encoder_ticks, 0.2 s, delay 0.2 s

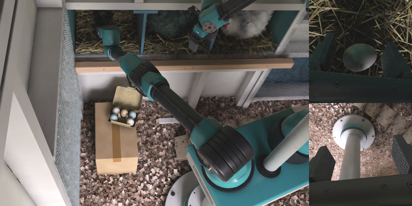R joints -30 42 116 -30 36 37, 530 0 900, 0 0 -100, 34 -94 0, 94. L joints 15 100 22 -122 -10 -87, 977 270 630, 81 -14 -58, -15 -99 2, 75. Camera -242 655 1929, 46 -29 -84, -40 -91 9
1707,2530,3366,1703,2458,2469,94,2216,3181,2295,656,1940,1063,75

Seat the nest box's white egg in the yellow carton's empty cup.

1707,2530,3366,1703,2458,2469,94,2223,3257,2172,732,1892,963,71
